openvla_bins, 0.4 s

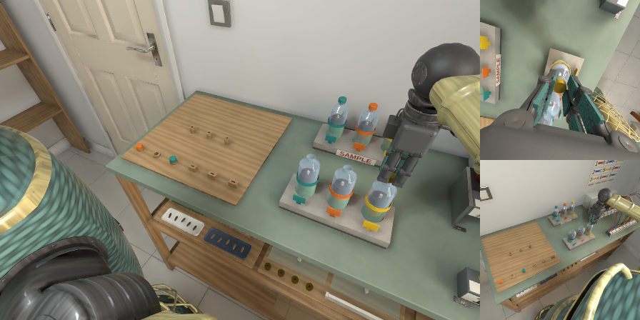R 335 27 579, 5 72 70, -47 63 -62, 21. Camera 627, -5 -71 -70

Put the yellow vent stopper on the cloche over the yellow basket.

128 130 130 128 128 128 38
